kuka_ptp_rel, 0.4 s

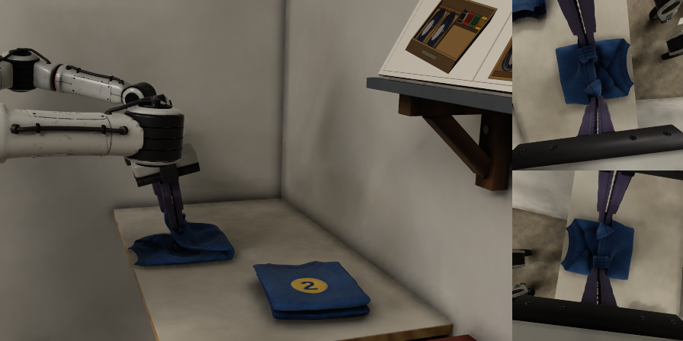R joints 86 9 -89 81 -105 74 -5, 537 64 93, 26 20 -94, 95 -23 21, 3. L joints 99 39 -106 88 92 -69 -54, 566 194 92, 20 -9 -98, -95 22 -21, 4. Torso joints 338. Base. Camera 20 -1137 489, 50 84 -21, 86 -51 2

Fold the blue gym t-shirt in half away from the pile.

R: PTP_REL {A1 -0.66, A2 0.64, A3 -3.20, A4 7.22, A5 -7.33, A6 -1.28, A7 7.91}
R: GRIP(1.4)
L: PTP_REL {A1 0.17, A2 5.58, A3 -2.92, A4 9.41, A5 -6.18, A6 6.82, A7 5.27}
L: GRIP(1.4)
